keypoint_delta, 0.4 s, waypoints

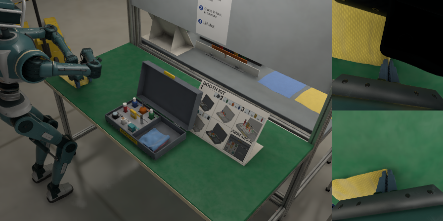R -509 1280 1818, -6 100 0, 74 4 -67, 3. L -572 1281 1742, 0 100 7, 76 5 -65, 3. Base. Camera 2094, 1 65 76, 100 -1 0

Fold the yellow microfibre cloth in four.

R498500501497499503504499497 L498499502504501496497501502 B500500500
